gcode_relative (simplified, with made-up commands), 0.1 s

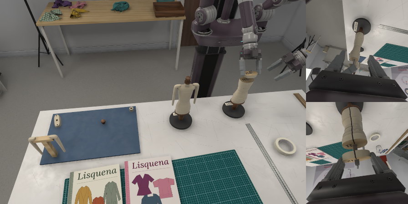R 479 -38 310, 67 0 -74, 1 100 0, 78. L 478 100 293, -4 -67 -74, 100 1 -7, 69. Base. Camera 1248 -661 975, -68 9 -73, 12 99 1

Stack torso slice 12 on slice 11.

T1 G91 G1 X0.3 Y-0.4 Z-7.6 A0.0 B0.0 C0.0 S68.6
